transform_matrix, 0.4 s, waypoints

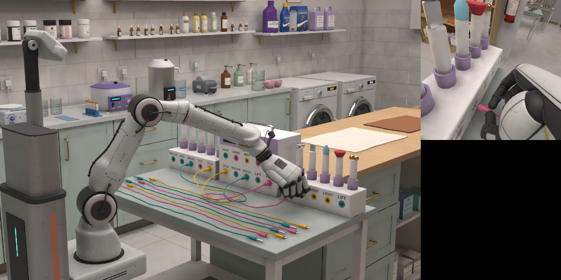R 721 -329 42, 40 4 -91, 6 -100 -2, 0, tips 24 53 154, 26 80 156, 10 64 89, -15 61 79, -31 59 72. Base. Camera -1011 -1597 746, 69 69 -22, 70 -71 0
matrix: 0.914 0.056 0.402 0.721 0.045 -0.998 0.038 -0.329 0.404 -0.017 -0.915 0.042; gripper: 0.000; thumb: 0.024 0.053 0.154; index: 0.026 0.080 0.156; middle: 0.010 0.064 0.089; ring: -0.015 0.061 0.079; little: -0.031 0.059 0.072
base: 0.000 0.000 0.000

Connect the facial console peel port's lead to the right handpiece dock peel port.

matrix: 0.914 0.065 0.400 0.725 0.052 -0.998 0.042 -0.330 0.402 -0.017 -0.915 0.043; thumb: 0.026 0.062 0.150; index: 0.028 0.072 0.152; ring: -0.014 0.060 0.079
